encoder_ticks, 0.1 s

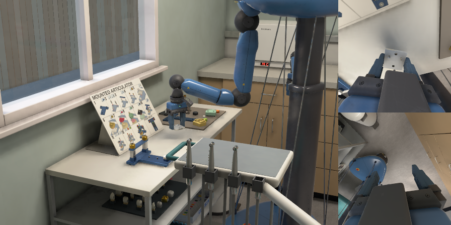R joints 45 -1 114 0 -114 -45, 319 -456 883, 0 0 -100, 0 -100 0, 94. L joints 54 -4 114 1 -111 -55, 272 476 863, 0 -1 -100, -2 -100 1, 55. Torso joints 711. Base. Camera -1419 1698 1563, 79 -55 -29, -57 -82 -1
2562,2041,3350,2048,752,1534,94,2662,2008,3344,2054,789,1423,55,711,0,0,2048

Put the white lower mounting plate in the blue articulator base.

2562,2041,3350,2048,753,1534,94,2755,2043,3303,2048,795,1387,49,711,0,0,2048
